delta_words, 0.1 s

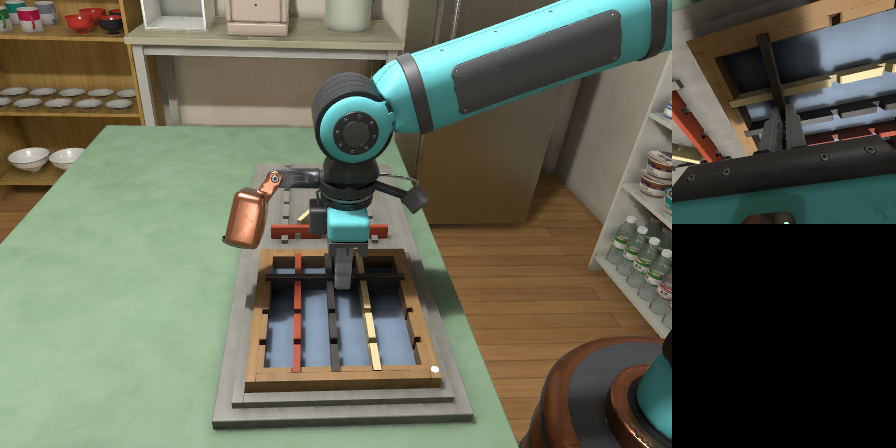R 23 418 531, 0 100 0, 5 0 -100, 7. Camera 1264, 2 53 85, 100 -4 0

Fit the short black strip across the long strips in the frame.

R down 17 close 7
